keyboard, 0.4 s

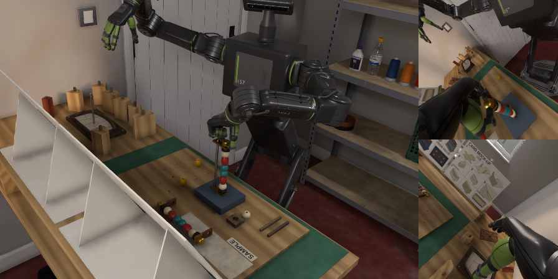R -290 414 1391, 0 100 0, -61 0 -79, 96, tips 15 -12 123, 21 106 124, 4 106 125, -13 107 122, -28 104 102. L 76 597 1003, -1 100 0, 48 0 -87, 9, tips 17 -30 107, 18 -62 108, 7 -45 62, -10 -43 56, -22 -41 51. Base. Camera 817, 2 50 87, 100 -5 0

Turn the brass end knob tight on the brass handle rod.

R> a1 L> a1 r1 e22 x9
